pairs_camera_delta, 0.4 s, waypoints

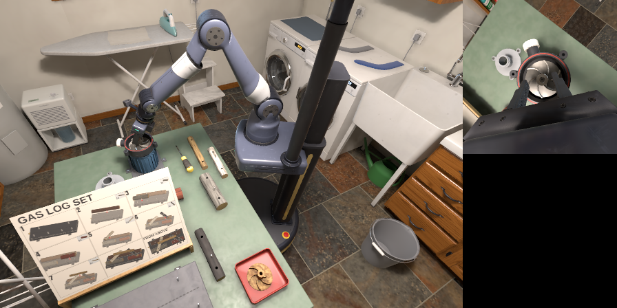R -402 -73 1057, -46 56 69, 14 -72 68, 49. Base. Camera 1724, 5 -68 -74

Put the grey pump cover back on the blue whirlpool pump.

position x=-2 y=+40 z=-85 rotation rx=+0.1 ry=+0.4 rz=+1.1 grip=+23 | base forward=+0 left=+0 turn_left=+0.0
